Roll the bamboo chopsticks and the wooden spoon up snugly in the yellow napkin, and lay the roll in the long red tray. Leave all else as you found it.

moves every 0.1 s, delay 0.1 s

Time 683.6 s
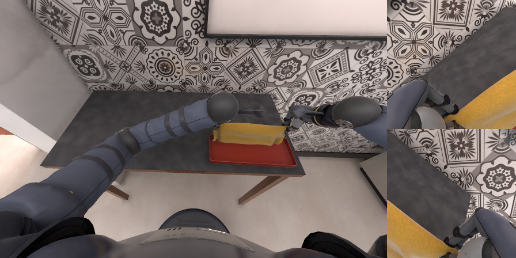C553 R589605331500600500506500600000t515536625i524548625m506549626r490543556l478541551e637556244 L522605335499600500494500400000t515461626i524447626m506448626r490457556l478458551e448594309 E503553

R510500499 L508500499e504491505
hold
hold
L499500500500501500500
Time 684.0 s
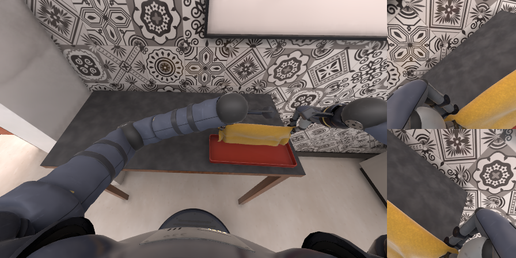C553 R592605330500600500506500600000t515536625i524548625m506549626r490543556l478541551e638553240 L526605334500600500494500400000t515461626i524447626m506448626r490457556l478458551e451590311 E503553

hold
hold
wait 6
R500504500 L499504501e497499501
R500509500 L499509500e495498502
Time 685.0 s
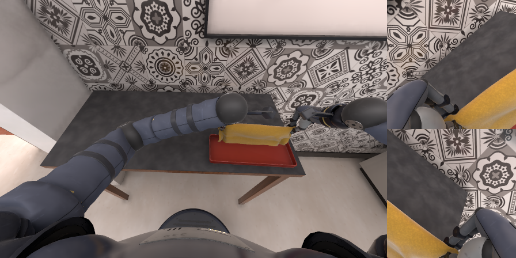C553 R592605330500600500506500600000t515536625i524548625m506549626r490543556l478541551e638553240 L526605334500600500493500400000t515461626i524447626m506448626r490457556l478458551e450590311 E503553

R500515499 L499515499e492497503
R500520496 L498520497e490496503
R499521492 L498521492e491498501
R499520488 L498520488e493503498
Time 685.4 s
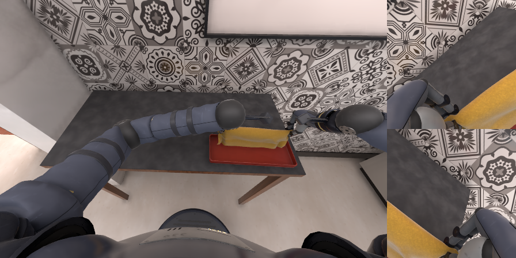C553 R592611330500600500506500600000t515536625i524548625m506549626r490543556l478541551e638554239 L526611334500600500493500400000t515461626i524447626m506448626r490457556l478458551e448588312 E503553

R499519485 L498519485e494508496
R499518483 L498518483
R499516483 L498517483
R499515484 L498515485
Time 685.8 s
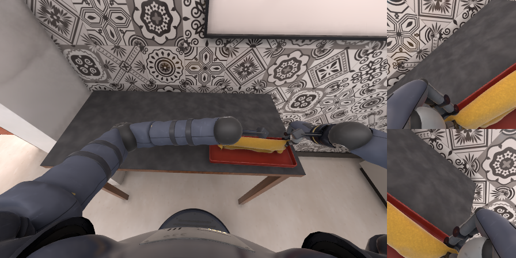C553 R592621323500600500506500600000t515536625i524548625m506549626r490543556l478541551e638552235 L526621327500600500493500400000t515461626i524447626m506448626r490457556l478458551e446592310 E503553

R499514487 L498515488
R500512492 L498513493
R500510499 L499511498
R501509503 L499508503
